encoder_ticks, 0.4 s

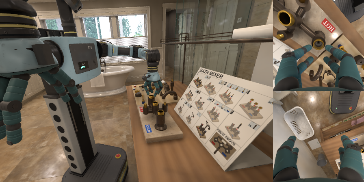R joints -36 85 63 116 -82 115 113, 344 -429 304, 0 0 -100, 0 100 0, 112, tips 19 -66 131, 19 66 131, -19 66 131, -19 -66 131. L joints 79 37 -85 102 81 -90 38, 462 117 130, 0 0 -100, -90 44 0, 34, tips 19 25 131, 19 -25 131, -19 -22 130, -19 22 130. Torso joints 650. Base. Camera 586 -577 416, -30 89 -36, 95 29 -7
1634,3014,2764,3364,1117,3362,3339,112,19,-66,131,19,66,131,-19,66,131,-19,-66,131,2949,2470,1077,3205,2967,1027,2482,34,19,25,131,19,-25,131,-19,-22,130,-19,22,130,650,0,0,2048

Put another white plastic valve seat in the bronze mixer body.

1633,3013,2763,3367,1116,3361,3341,112,19,-66,131,19,66,131,-19,66,131,-19,-66,131,2954,2576,1080,3292,2980,1027,2480,32,19,24,131,19,-24,130,-19,-23,130,-19,23,131,651,0,0,2048
